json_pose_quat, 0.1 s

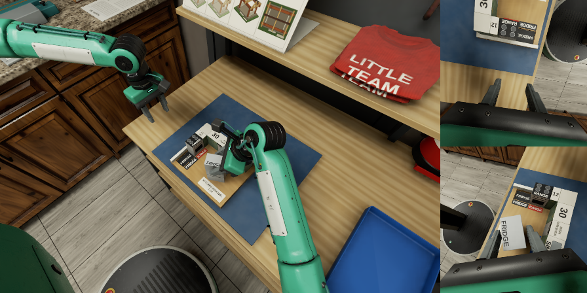R 529 72 127, -29 50 -82, 86 51 1, 52. L 518 322 170, 0 -8 -100, -100 -1 0, 50. Base. Camera 344 -157 691, 35 39 -85, 69 -72 -5
{"right": {"position": [0.529, 0.072, 0.127], "rotation": [0.261, -0.473, -0.827, -0.153], "gripper": 0.052}, "left": {"position": [0.518, 0.322, 0.170], "rotation": [0.028, 0.711, -0.702, 0.027], "gripper": 0.050}, "base": [0.000, 0.000, 0.000]}

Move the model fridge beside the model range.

{"right": {"position": [0.529, 0.071, 0.131]}}
